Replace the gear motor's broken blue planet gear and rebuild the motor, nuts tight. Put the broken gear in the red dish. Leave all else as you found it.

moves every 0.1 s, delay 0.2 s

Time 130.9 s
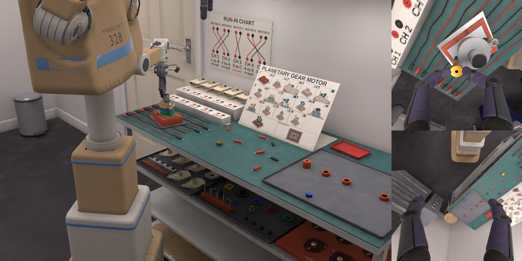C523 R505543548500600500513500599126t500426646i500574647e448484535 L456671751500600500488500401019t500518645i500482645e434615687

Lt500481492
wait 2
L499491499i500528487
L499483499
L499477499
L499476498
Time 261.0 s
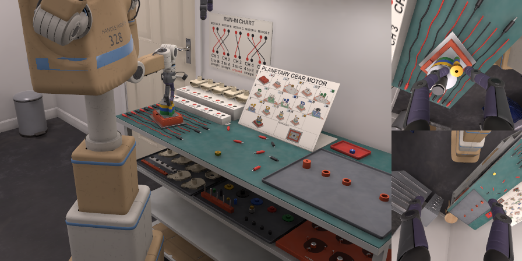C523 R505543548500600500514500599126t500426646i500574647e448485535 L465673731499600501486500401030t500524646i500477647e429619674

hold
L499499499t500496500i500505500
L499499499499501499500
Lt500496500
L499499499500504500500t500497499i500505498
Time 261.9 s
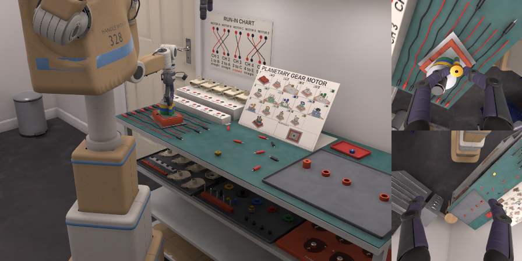C523 R505543548500600500514500599126t500426646i500574647e448485535 L465673731500600500475500403020t500519645i500482646e430619674

L500498499500560500500i500528487
L500498499500561500500t500483493i500527488
L500498499500563500500i500526488
L500498499500563500500t500484494i500525489
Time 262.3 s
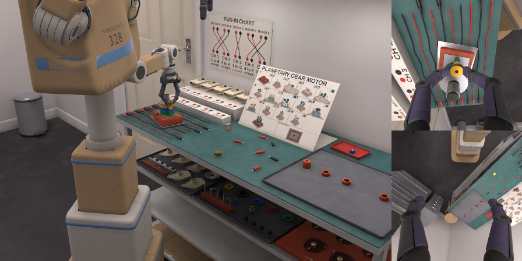C523 R504543548500600500514500599126t500426646i500574647e448485535 L465673731500600500414500449019t500518645i500482646e432619672

L500498499500562500500i500524490
L500498499500558500500t500485494i500523490
L499498499500536500500i500521491
L499498499500515500500t500486495i500520492
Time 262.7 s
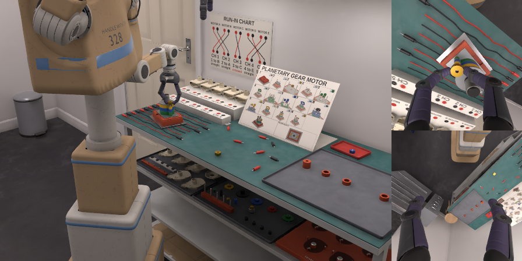C523 R505543548500600500514500599126t500426646i500574647e448485535 L466673731500600500406500535020t500519645i500483646e435619671

Li500519492
Lt500487495
Lt500490497i500514495
Lt500497499i500505499
L499499499t500501500i500499500
Lt500503500i500497500
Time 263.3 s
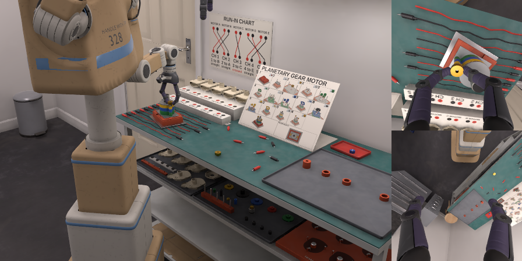C523 R505543548500600500514500599126t500426646i500574647e448485535 L466673731500600500417500555022t500520646i500482646e436619671

Lt500503500i500497500
hold
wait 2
L499498499500497500500
L499498499500485500500
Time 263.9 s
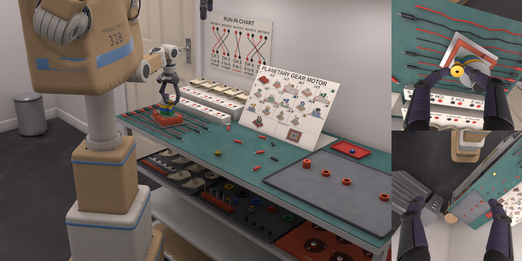C523 R505543548500600500514500599126t500426646i500574647e448485535 L466674731500600500417500555028t500523646i500479646e436619671

L499498499500470500500i500499500
L499498499500454500500i500498500
L498498499500444499500
L498498499500440499500
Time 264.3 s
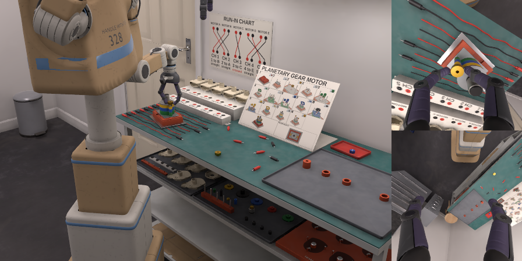C523 R505543548500600500514500599126t500426646i500574647e448485535 L466674731500600500404500528028t500523646i500478646e435619671

L498499499500438500500i500499500
L498499499500439500500
L498498499500439500500
L499497499500438500500
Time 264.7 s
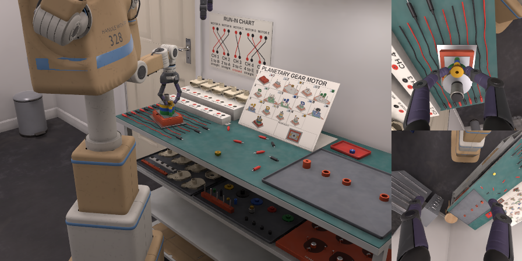C523 R505543548500600500514500599126t500426646i500574647e448485535 L466674731500600499417500445030t500523646i500477646e432619672

L498498499500443500500
L498499499501464500500
L498499499501486500500
L499498500
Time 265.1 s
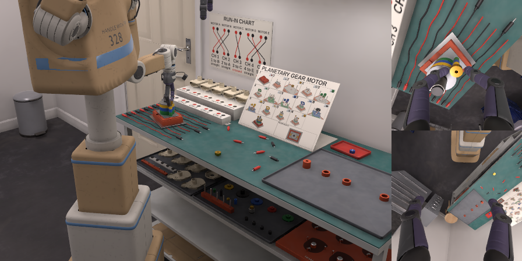C523 R505543548500600500514500599126t500426646i500574647e448485535 L465673730500600499486499401030t500523646i500477647e430619674

hold
Lt500496500i500505500
L499498499500501500500
Lt500498500i500502500
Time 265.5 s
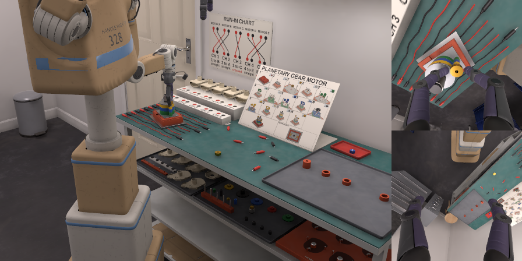C523 R505543548500600500514500599126t500426646i500574647e448485535 L465673731500600500491500400030t500523646i500477647e429619674

L499498500500502500500t500493498i500511497
L499498500500504500500t500483493i500525489
L499498499500515500500t500477489i500533483
L499498499500529500500t500480491i500528486
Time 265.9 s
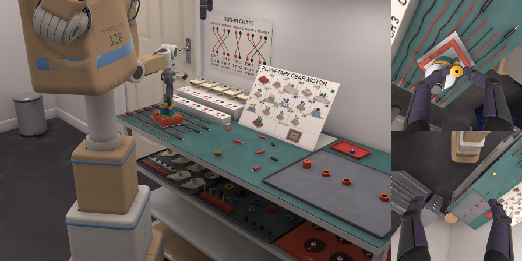C523 R505543548500600500514500599126t500426646i500574647e448485535 L465673731500600500489500401021t500520646i500482646e429619675

L499498499500545499500t500482493i500526488
L499498500500556500500t500483493i500524489
L500498500500561500500t500484494i500523490
L500498500500561500500
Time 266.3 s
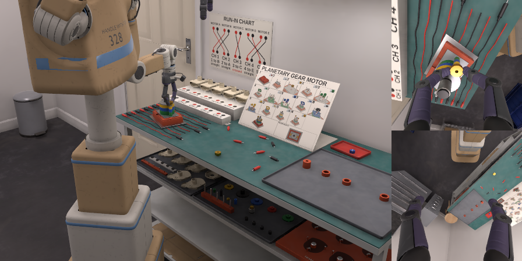C523 R505543548500600500514500599126t500426646i500574647e448485535 L465673731500600500443500418020t500518645i500482646e430619673

L500498499500561500500t500485494i500521491
L500498499500562500500
L500498500500563500500t500486495i500520492
L500498500500557500500
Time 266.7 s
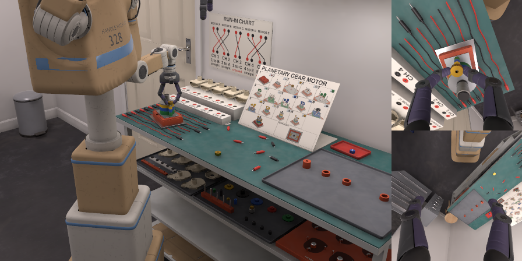C523 R505543548500600500514500599126t500426646i500574647e448485535 L466673731500600500400500493020t500519645i500482646e433619671

L500498500500537500500i500519492
L499498499500514500500
hold
Lt500487495i500518493
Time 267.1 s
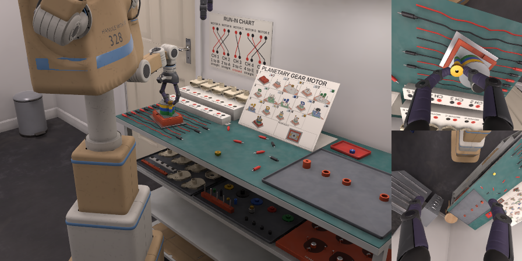C523 R505543548500600500514500599126t500426646i500574647e448485535 L466673731500600500417500556020t500519646i500482646e436619671

Lt500490496i500513495
Lt500497499i500505499
L500498500500497500500t500501500i500499500
L500498500500485500500t500503500i500497500
L499498499500469500500t500503500
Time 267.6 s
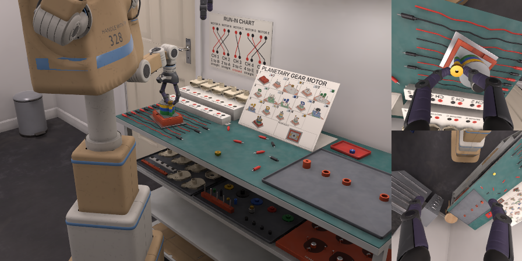C523 R505543548500600500514500599126t500426646i500574647e448485535 L466673731500600500417500555022t500520646i500481646e436619671

L498498499500454500500i500498500
L498499499500444500500i500498500
L498498499501439500500i500498500
L498498498501438499500
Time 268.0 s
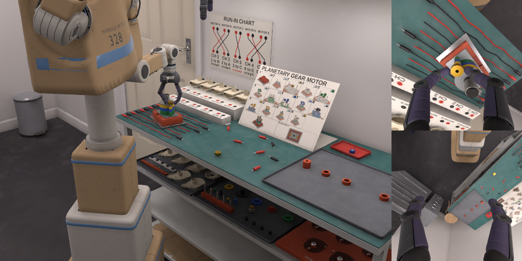C523 R505543548500600500514500599126t500426646i500574647e448485535 L466673731500600499400500509028t500523646i500479646e435619672

L498498499500439499500t500501500
L498499499500439499500i500499500
L498499499500438500500
L498498499500442500500
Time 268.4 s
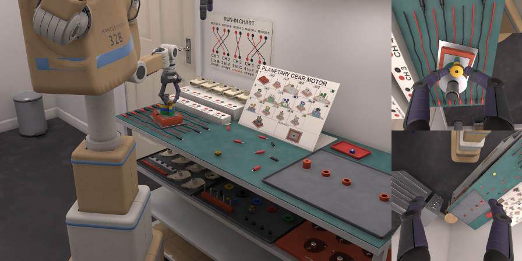C523 R505543548500600500514500599126t500426646i500574647e448485535 L466673731500600500431500428030t500524646i500477646e432619672

L498498499500463500500
L499498499500486500500
hold
hold
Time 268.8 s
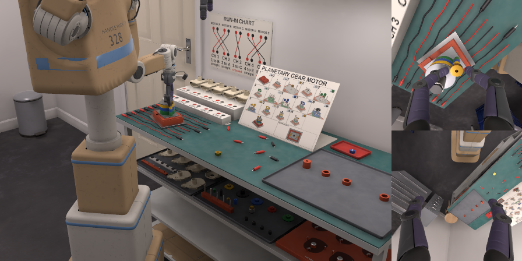C523 R505543548500600500514500599126t500426646i500574647e448485535 L465673731500600500489500401031t500524646i500477646e429619675

L498499499t500495500i500504500
L498499499501502500500
Lt500496500i500504500
L499499499500504500500t500497499i500505499
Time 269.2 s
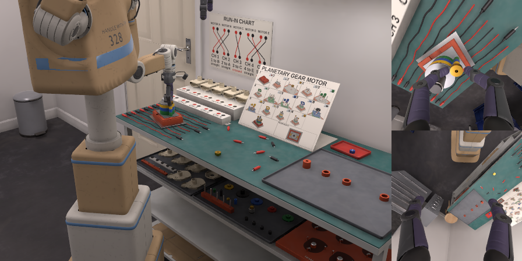C523 R505543548500600500514500599126t500426646i500574647e448485535 L465673731500600500490500400027t500521646i500478646e429619675

L499499499500515500500t500489496i500517494
L499498499500529500500t500488495i500518493
L499498499500544500500i500516494
L499498499500555500500t500488496i500518493
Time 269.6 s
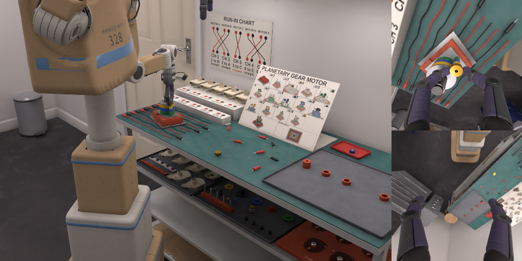C523 R505543548500600500514500599126t500426646i500574647e448485535 L465674731500600500475500403021t500518645i500481646e429619674

L500498499500560500500t500488496i500520492
L500498499500562500500t500486495i500522491
L500498499500562501500t500485494i500523490
L500498499500562501500
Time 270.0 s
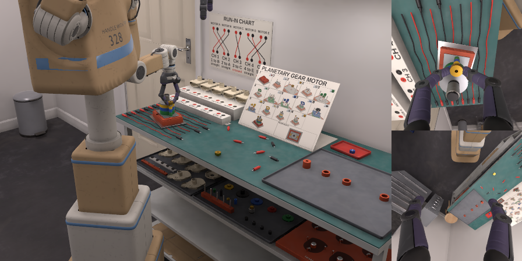C523 R505543548500600500514500599126t500426646i500574647e448485535 L465674731500600500414500450020t500518645i500481646e431619672

L500498499500563500500t500486494i500521491
L499498498500557500500t500487495i500520492
L499498498500537500500t500488495i500519492
L499498499500513501500i500518493
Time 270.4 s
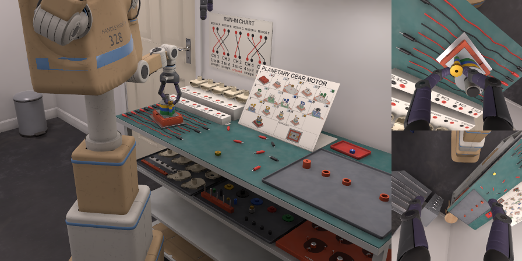C523 R505543548500600500514500599126t500426646i500574647e448485535 L466674731501600500407500536020t500518645i500482646e435619671

L498498499
L498498499500500500500t500487495i500518493
Li500519492
hold
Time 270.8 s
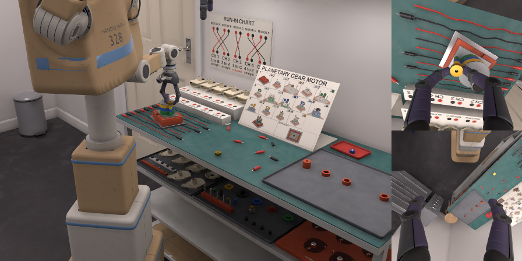C523 R505543548500600500514500599126t500426646i500574647e448484535 L466674731500600501417500556020t500518645i500482646e436619671

Lt500490497i500515495
Lt500497499i500505499
L499499499500497500500t500501500i500499500
L498499499500485500500t500503500i500497500
L498499499500469500500t500503500
L499498499500454499500
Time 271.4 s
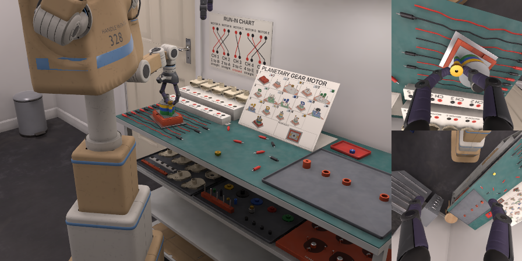C523 R505543548500600500514500599126t500426646i500574647e448484535 L466674731500600500416500555022t500520646i500481646e436619671

L499498499500444499500
L498498499500440499500t500501500i500499500
L498498499500438500500i500498500
L498498499500439500500t500501500
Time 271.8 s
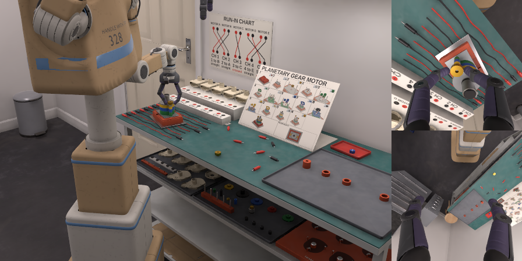C523 R505543548500600500514500599126t500426646i500574647e448485535 L466674731500600500400500498027t500522646i500479646e434619671

L498498499500439499500
L499498499500438499500
L499498499500443500500
L499498499500463500500
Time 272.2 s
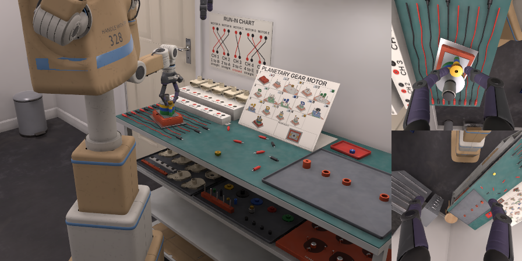C523 R505543548500600500514500599126t500426646i500574647e448485535 L465673731500600500440500420030t500523646i500477646e431619673

hold
hold
hold
Lt500496500i500504500
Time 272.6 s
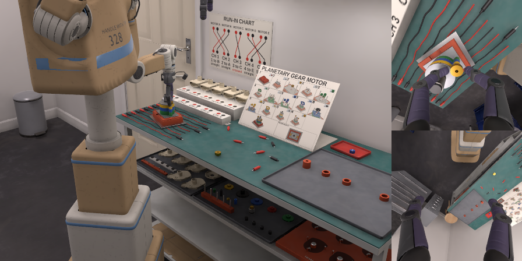C523 R505543548500600500514500599126t500426646i500574647e448485535 L465673731500600500490500400030t500524646i500477646e429619674

L499499498
L499499498500501500500t500496500i500504500
L498499499500504500500t500497499i500505499
L499498499500515500500t500488496i500519493
L499498499500528500500t500480491i500530485
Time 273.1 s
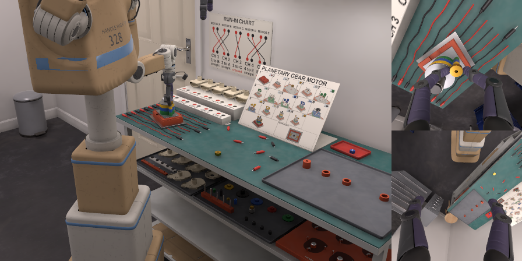C523 R505543548500600500514500599126t500426646i500574647e448485535 L465673730500600500489500401024t500520646i500479647e429619674

L499498499500544500500t500480491i500531485
L500498499500556500500t500481492i500528487
L500498499501560500500t500483493i500526488
L500498499500560500500t500484493i500525489
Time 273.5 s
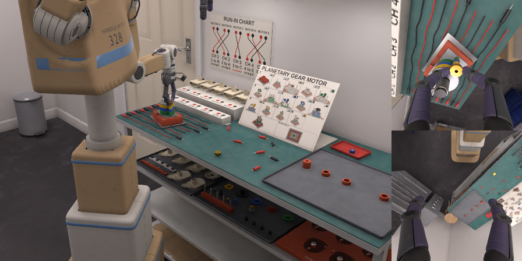C523 R505543548500600500514500599126t500426646i500574647e448485535 L465674731500600500452500412019t500517645i500481646e430619673

L500498499500561501500t500485494i500524490
L500498499500561501500
L500498499500561500500i500523490
L500498499500558500500t500485494i500522491
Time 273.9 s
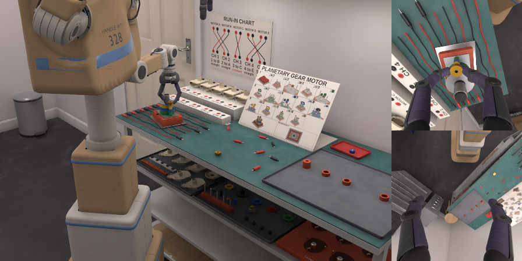C523 R505543548500600500514500599126t500426646i500574647e448485535 L465674731500600500402500481020t500518645i500482646e433619671

L499498499500537500500t500485494
Lt500486495i500521492
Lt500488496i500517494
L499498499500500500500t500487495i500519493
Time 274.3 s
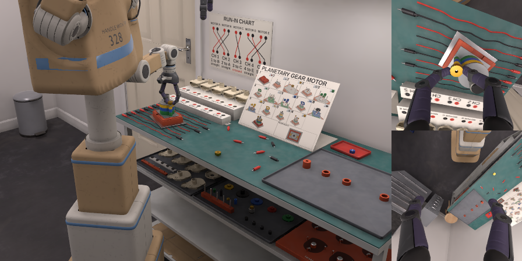C523 R505543548500600500514500599126t500426646i500574647e448485535 L466674731500600500415500553020t500518645i500482646e436619671

Lt500490496i500515494
Lt500496499i500505499
L498499499500496500500t500501500i500499500
L498499499500484500500t500503500i500497500
L498499499500470500500t500503500i500497500
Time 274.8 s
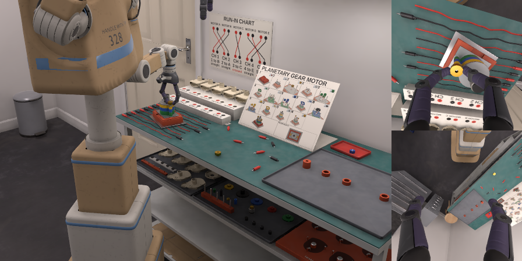C523 R505543548500600500514500599126t500426646i500574647e448485535 L466674731500600500417500555021t500519646i500481646e436619671

L499498499500456499500
L499498499500445499500t500502500
L498498499500439500500i500499500
L498498499500438500500
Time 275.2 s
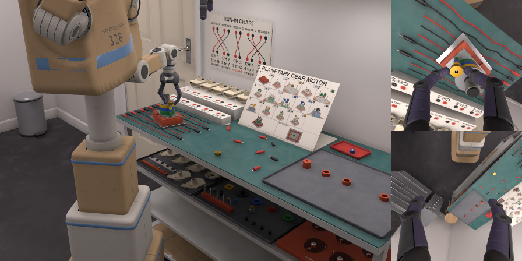C523 R505543548500600500514500599126t500426646i500574647e448485535 L465674731500600500404500528027t500522646i500478646e434619671

L498498499501438499500t500501500i500499500
L499498499501439499500
L499498499500439500500
L498498499500443500500
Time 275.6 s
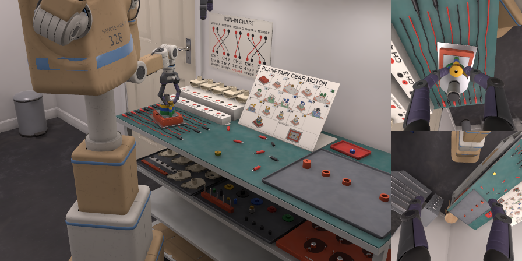C523 R505543548500600500514500599126t500426646i500574647e448485535 L465673731500600500424500435030t500523646i500477646e431619672

L498498499500463499500
hold
L499499499500498500500
L499499499
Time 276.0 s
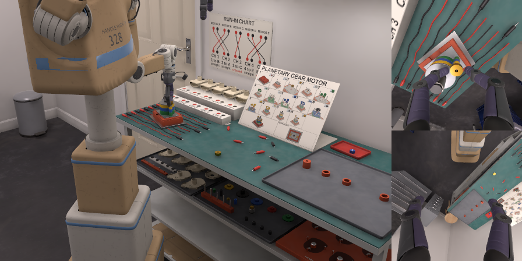C523 R505543548500600500514500599126t500426646i500574647e448485535 L465673731500600500489500401031t500524646i500477647e429619674

hold
Lt500495500i500505500
hold
L499498499500501500500t500496500i500505500
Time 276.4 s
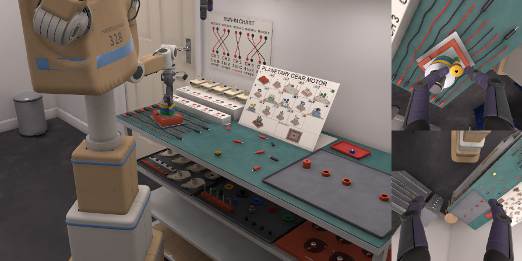C523 R505543548500600500514500599126t500426646i500574647e448485535 L465673730500600500491500400031t500524646i500476647e429619674

L499498499500502500500t500494498i500510497
L499498499500503499500t500489496i500518493
L499498499500508499500t500493498i500511496
L500498499500517500500t500494498i500509497
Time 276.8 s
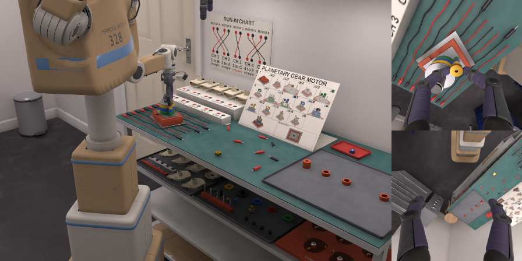C523 R505543548500600500514500599126t500426646i500574647e448485535 L465673731500600500489500401022t500519646i500480647e429619675

L500498499500529500500t500495498
L500498499500538500500i500508497
L500498499500542500500t500494498i500510497
L500498499500540500500i500509497
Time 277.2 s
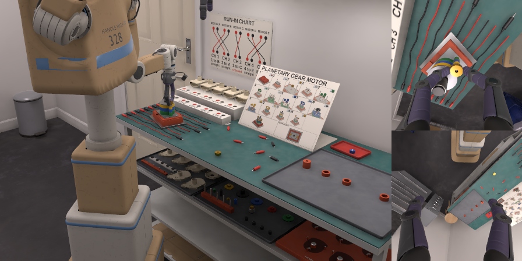C523 R504543548500600500514500599126t500426646i500574647e448485535 L465673731500600500466500406021t500519646i500481646e430619674

L499498499500526500500t500492497i500512495
Lt500494498i500510497
Lt500495498i500508497
Lt500493497i500511496
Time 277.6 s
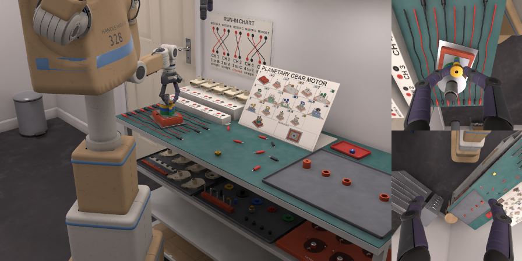C523 R505543548500600500514500599126t500426646i500574647e448485535 L466673731500600500424500435021t500519646i500481646e431619672

Lt500494498i500510497
Lt500498499i500503499
L499498499t500501500i500499500
L499498499500501500500t500503500i500497500
L499497499t500505500i500495500
L499493499
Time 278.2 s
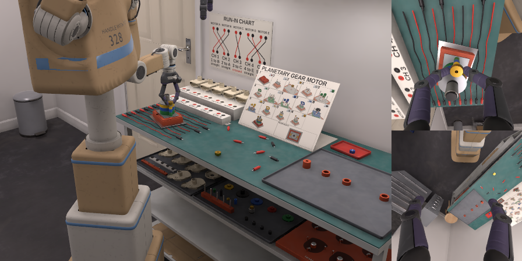C523 R505543548500600500514500599126t500426646i500574647e448485535 L465673731500600500423500436024t500520645i500480646e431619672

L499488499
L499482499t500502500
L499478499i500499500
L499477499
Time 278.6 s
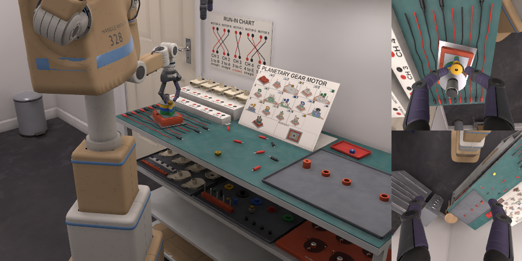C523 R505543548500600500514500599126t500426646i500574647e448485535 L465670730500600500422500437033t500525645i500475646e431619672

L499479499
L502485494
L506492487500501500500
L512500478500503500500
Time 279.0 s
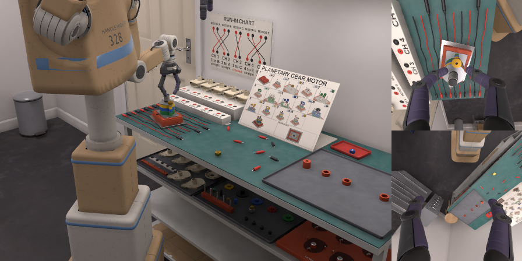C523 R505543548500600500514500599126t500426646i500574647e448485535 L466662730500600500422500437034t500526646i500475646e431619674

L518506469500505500500
L524511460500508500500
L528514453500510500500
L531515449499512499500
